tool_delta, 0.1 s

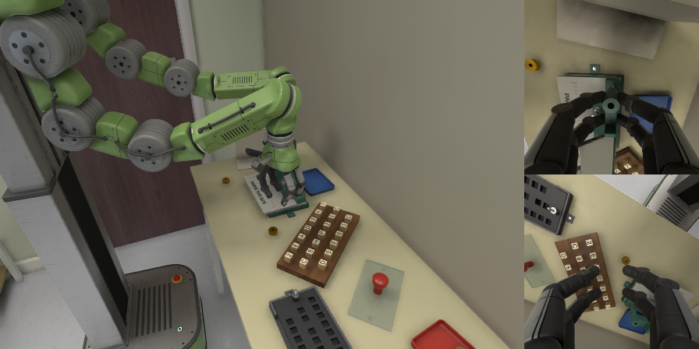R 27 531 684, 0 100 0, -75 0 67, 32, tips 19 -24 147, 18 24 147, -18 24 147, -18 -24 147. L 35 611 1015, -3 100 -3, 94 4 34, 11, tips 19 13 145, 18 -14 145, -18 -14 145, -18 13 146. Base. Camera 1514, -2 57 82, 100 4 0

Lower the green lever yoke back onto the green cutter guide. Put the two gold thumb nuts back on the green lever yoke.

R500500500500500500501t500500500i500500500m500500500r500500500 L500500501500499500489t499471483i501542473m501545464r501454464 B500500500
